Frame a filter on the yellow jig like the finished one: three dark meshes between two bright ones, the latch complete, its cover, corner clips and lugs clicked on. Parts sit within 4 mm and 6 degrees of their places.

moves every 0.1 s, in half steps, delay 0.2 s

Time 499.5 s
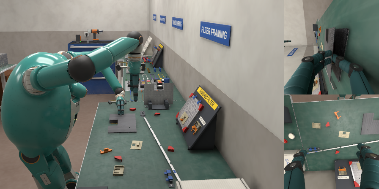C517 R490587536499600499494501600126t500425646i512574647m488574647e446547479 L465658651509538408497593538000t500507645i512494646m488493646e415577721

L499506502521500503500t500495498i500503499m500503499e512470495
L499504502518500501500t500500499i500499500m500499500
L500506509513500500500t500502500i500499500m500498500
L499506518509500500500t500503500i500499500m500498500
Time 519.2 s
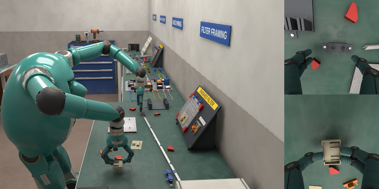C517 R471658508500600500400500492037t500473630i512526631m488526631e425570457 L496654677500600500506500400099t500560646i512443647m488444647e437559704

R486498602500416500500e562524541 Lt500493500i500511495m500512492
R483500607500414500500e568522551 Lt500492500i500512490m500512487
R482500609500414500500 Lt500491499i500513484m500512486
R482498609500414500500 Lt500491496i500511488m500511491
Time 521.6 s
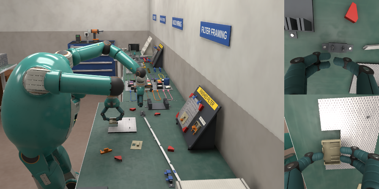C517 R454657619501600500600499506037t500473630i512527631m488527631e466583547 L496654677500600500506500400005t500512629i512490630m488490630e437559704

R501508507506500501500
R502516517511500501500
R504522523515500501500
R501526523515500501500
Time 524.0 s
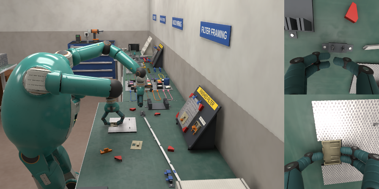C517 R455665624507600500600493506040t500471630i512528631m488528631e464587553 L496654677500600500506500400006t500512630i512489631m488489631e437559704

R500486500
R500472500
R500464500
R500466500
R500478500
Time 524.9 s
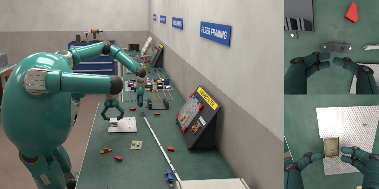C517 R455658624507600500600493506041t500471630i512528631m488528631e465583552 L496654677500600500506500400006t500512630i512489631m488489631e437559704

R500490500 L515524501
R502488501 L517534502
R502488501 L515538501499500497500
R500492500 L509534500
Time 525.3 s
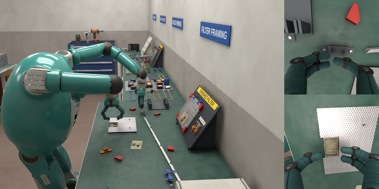C517 R455656624507600500600493506041t500471630i512528631m488528631e465582552 L498657677500600500506500400006t500512630i512489631m488489631e438561703

L503526499e509510491
L500514500
hold
hold
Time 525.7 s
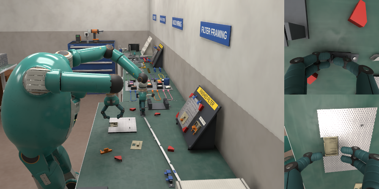C517 R455655624507600500600493506041t500471630i512528631m488528631e465581552 L500664677501600500506500400006t500512630i512489631m488489631e441566701

Lt500496500i500504500m500504500
Lt500495500i500505500m500505500
Li500505500m500505500
Lt500500499i500500499m500501500
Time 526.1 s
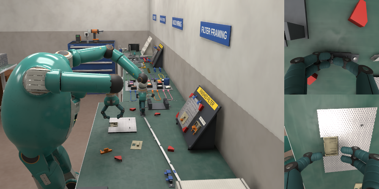C517 R455655624507600500600493506041t500471630i512528631m488528631e465581552 L500664677501600500506500400003t500510630i512490631m488491631e441566701

Lt500498498i500502498m500502498
Lt500496497i500503498m500504497
Lt500495496i500503498m500504497
hold
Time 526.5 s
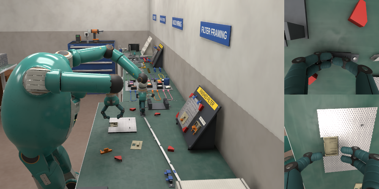C517 R455655624507600500600493506041t500471630i512528631m488528631e465581552 L500664677501600500506500400001t500510630i512492630m488492631e441566701

Li500504498
Lt500494497
hold
R501500498t500505500i500496500m500496500 L500498500
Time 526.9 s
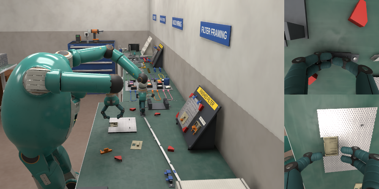C517 R455655624507600500600493506041t500471630i512528631m488528631e465581552 L500664677501600500506500400001t500510629i512492630m488492631e441566701

R503500486500496500500t500506500i500495500m500495500 L500486500
R507500467499490502500i500495500m500495500 L497474496
R512500440500484504500i500495500m500495500 L482470479
R515500417499478506500i500496500m500496500 L463474459
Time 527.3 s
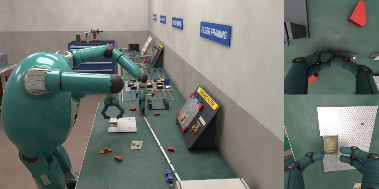C517 R455655622507600500599493508033t500475630i512525631m488525631e466581551 L500662677501600500506500400001t500510630i512492630m488492631e441565701

R520500401499474506500t500501500 L445484443
R521500395499472506500t500498500i500499500m500499500 L435492431
R522500393497472505500t500501499i500498499m500498499 L429496425499500502500
R521500395496472507500t500502500i500499500m500499500 L429496425e506480489
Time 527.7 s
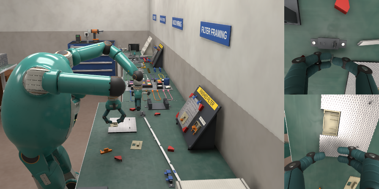C517 R459655604503600501597497525027t500477630i512521631m488521631e469579535 L490657667501600500506500400001t500510630i512492630m488492631e438560703

R521500395496472507500t500502499i500498499 L429496425
R523498394497472505500t500502500i500500501 L427496424
R523498394495472504500 L428496427
R522500393494472506500i500501500 L428496427
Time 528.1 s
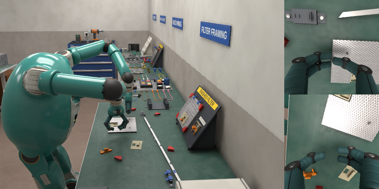C517 R463655581498600499589502545024t500478629i512519630m488520630e467576512 L475657651501600500506500400001t500510630i512492630m488492631e439555701

R521500395494472506500 L432496429
R521500395495472504500 L438498434e528500461
R522500393495472504500 L453498449
R521500395494472506500 L468498467
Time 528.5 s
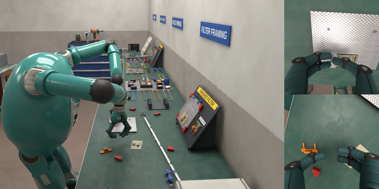C517 R468655558495600495578507562024t500479629i512520630m488520630e461572493 L460656635501600500506500400001t500510630i512492630m488492631e444555696

R520500400493472505500 L484500484
R519500410494474503500e463478455
R514500432496480503500
R508498456497488501500
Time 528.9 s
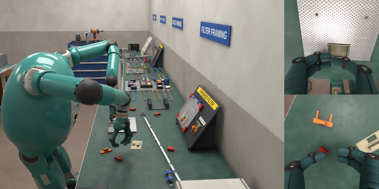C517 R472655535492599490563512576024t500479629i512520630m488520630e451569479 L454656629501600500506500400001t500510630i512492630m488492631e447555691

R503500479497494501500
hold
R502500501
hold
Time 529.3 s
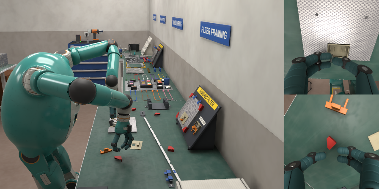C517 R473655527492599488557514581024t500479629i512520630m488520630e447566474 L454656629501600500506500400001t500510630i512492630m488492631e447555691

hold
R500500500
L504506500
L512518500
L516528500
L516530500502502501500
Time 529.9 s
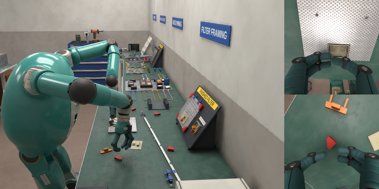C517 R474655527492599488557514581024t500479629i512520630m488520630e447566474 L455656630501600500506500400001t500510630i512492630m488492631e447555691

L512526500
L504522500
L500514500
hold
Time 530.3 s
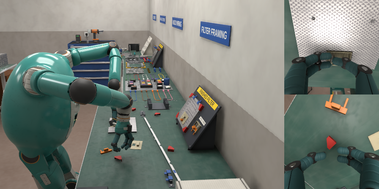C517 R474655527492599488557514581024t500479629i512520630m488520630e447566474 L458662629500600501505501400001t500510630i512492630m488492631e449560689

hold
hold
Lt500497498i500502499m500503498
Lt500500501i500501500m500501500
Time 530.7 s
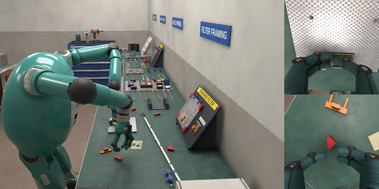C517 R474655527492599488557514581024t500479629i512520630m488520630e447566474 L458664629500600501505501400001t500510630i512492630m488492631e450561688

Lt500502500i500498500m500498500
Lt500503500i500497500m500497500
Lt500505500i500495500m500494500
Lt500504500i500495500
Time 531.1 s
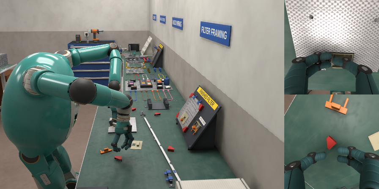C517 R474655527492599488557514581024t500479629i512520630m488520630e447566474 L458664629500600501505501400001t500510630i512492631m488492631e450561688

hold
hold
L498492499
L491478500
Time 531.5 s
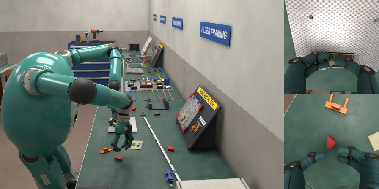C517 R474655527492599488557514581024t500479629i512520630m488520630e447566474 L458664629500600501505501400011t500515630i512487631m488486631e450561688

L487468500
L487466500
L491474500e494476503
L496486500499500502500
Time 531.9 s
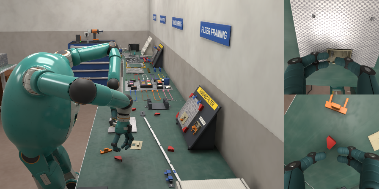C517 R474655527492599488557514581024t500479629i512520630m488520630e447566474 L456660629500600501505501400012t500515630i512486631m488486631e449559690

hold
hold
hold
R493512501
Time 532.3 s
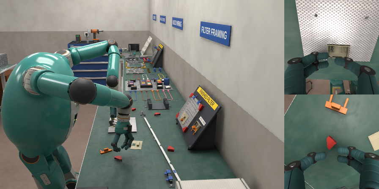C517 R474655527492599488557514581024t500479629i512520630m488520630e447566474 L455656629500600500505500400012t500515630i512486631m488486631e448555690

R486524501
R481534501502500501500
R484538500
R488536500
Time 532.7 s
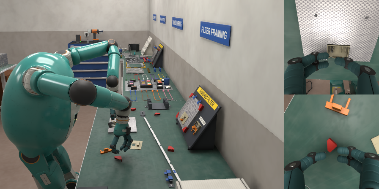C517 R472658528492599488557514581024t500479629i512520630m488520630e447567474 L455656629500600500505500400012t500515630i512486631m488486631e448556690

R496528500
R500514500
hold
hold
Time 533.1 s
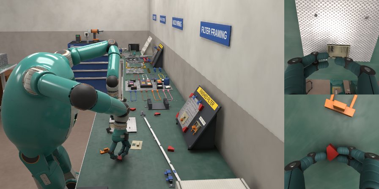C517 R470665528492599489557514581024t500479629i512520630m488520630e447571474 L455656629500600500505500400012t500515630i512486631m488486631e448556690

Rt500504500i500496500m500496500
R500500500t500505500i500495500m500495500
Rm500495500
Rt500503500i500495500m500495500
Rt500500499i500499499m500499499
Rt500503497i500498498m500497498
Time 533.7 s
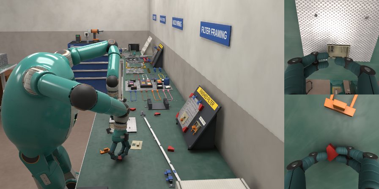C517 R470665528492599489557514581018t500482630i512517631m488516631e447572474 L455656629500600500505500400012t500515630i512486631m488486631e448555690

Rt500505496i500496497m500496497
Ri500496498
Rt500507497i500495498m500495498
hold
hold
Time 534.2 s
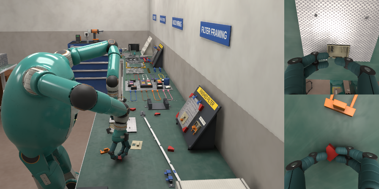C517 R470665528492599489557514581017t500482629i512516630m488516630e447572474 L455656629500600500505500400012t500515630i512486631m488486631e448556690

R500484500 L510500507t500498499i500501500m500501499
R501468498500502500500 L523500521t500496498i500502499m500503499
R508464493500512500500 L541498538t500498500i500501500m500501500
R513472489500526500500 L555496553t500497499i500502499m500502499
R511484488500548500500 L567496561t500496499i500503499m500503499
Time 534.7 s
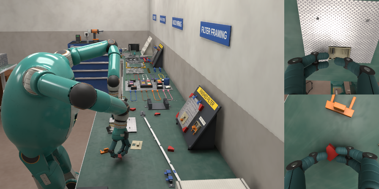C517 R470661527492599489557514581017t500482629i512517630m488516631e446570473 L457656631500600500505500400010t500514629i512486630m488487630e447555691

R507494492500566500500e494492494 L571496566501498498500t500496497i500503498m500504498
R507498492500578500500 L573496567t500501501i500501501m500501501
R509498491500584500500 L571494566t500501501i500500501m500500501
R510500490502586501500 L571494566t500502502e492502511
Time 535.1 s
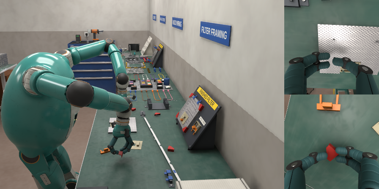C517 R472658525489599492580514558017t500482629i512517630m488516631e445568472 L470655644500600500506500400003t500510628i512489629m488490629e442555698

R511500488502586501500 L570496568t500501501e496504507
R513500484500586500500 L568496564e498510504
R513500484501586498500 L561496556e502512501
R510500485500586500500 L548496542e504510497
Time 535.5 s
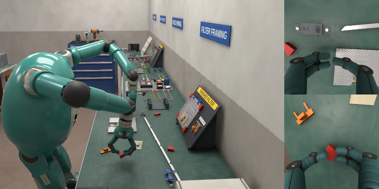C517 R474657523486599501599514499017t500482629i512517630m488516631e442568469 L486654658500600500506500400005t500511629i512489630m488490630e440556701

R509502487502586501500 L529502527500500500500e504510497
R514496487501586498500 L516496513
R510500485500586500500
R510502485502586501500
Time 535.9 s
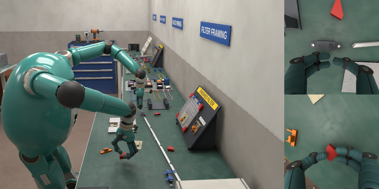C517 R477657521490599509579514440017t500482629i512517630m488516631e438567466 L496653668500600500506500400005t500511629i512489630m488490630e440558701

R512500486502588501500
R511500488500588500500e487490491
R509500487500586500500e489488494
R511500488500586500500
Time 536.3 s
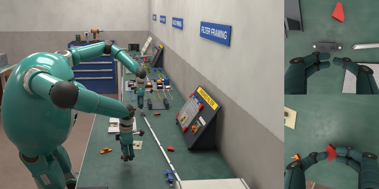C517 R479657518497599514526514404017t500482629i512517630m488516631e434566463 L497653668500600500506500400005t500511629i512489630m488490630e440558701

R512498486500586500500
R509502487502586501500
R511500488502588501500
R512500491500586500500
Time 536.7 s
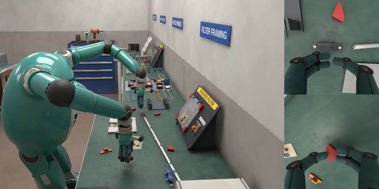C517 R482657515505599512464514408017t500482629i512517630m488516631e432564461 L497653668500600500506500400005t500511629i512489630m488490630e440558701

R510500490500586500500
R511500488500588500500e507498504
R513500489500588500500e511498506
R513500489502586501500e511502506
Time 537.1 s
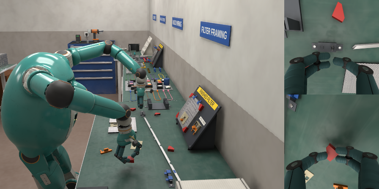C517 R484657512512599507416514448017t500482629i512517630m488516631e431565461 L497653668500600500506500400005t500511629i512489630m488490630e440558701

R513498489503586499500e511504508
R513500489500588500500
R513500489500588500500
R511502488502588501500
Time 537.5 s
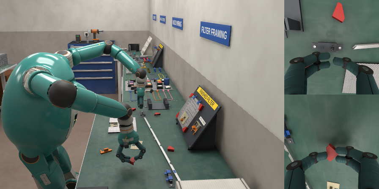C517 R487657509514599499401514510017t500482629i512517630m488516631e433565462 L497653668500600500506500400005t500511629i512489630m488490630e440558701

R514500487500586500500
R513500489500586500500
R513502489500586500500e517504514
R513500489500588500500e517502514
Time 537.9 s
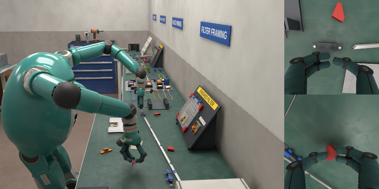C517 R490657507510599490427514567017t500482629i512517630m488516631e436567465 L497653668500600500506500400005t500511629i512489630m488490630e440558701

R514498487500588500500e516504513
R513502489502586501500e515508510
R513500489503584499500
R509502491500580500500
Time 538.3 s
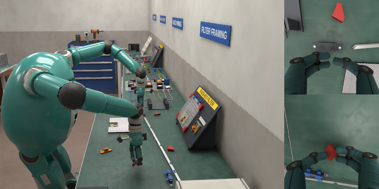C517 R492658504502599486483514598017t500482629i512517630m488516631e440569467 L496653668500600500506500400005t500511629i512489630m488490630e440558701

R507500492500574500500
R506504494500558500500
R506508494500540500500
R507516495500520500500
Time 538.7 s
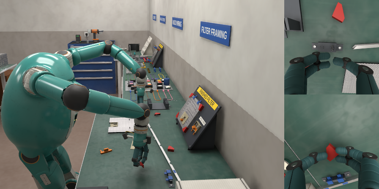C517 R495658502494599488541514590017t500482629i512517630m488516631e442570469 L497653668500600500506500400005t500511629i512489630m488490630e440558701

R506526494
R503532495
R501528498
R500516500
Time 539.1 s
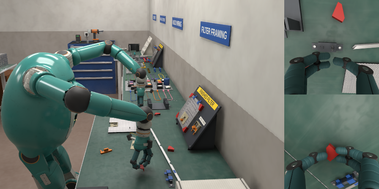C517 R496661501492599489557514581017t500482629i512517630m488516631e443573470 L497653668500600500506500400005t500511629i512489630m488490630e440558701

Rt500505498i500496499m500495498
Rt500502499i500499499m500498499
Rt500499500i500501500m500501500
Rt500498500i500503500m500503500
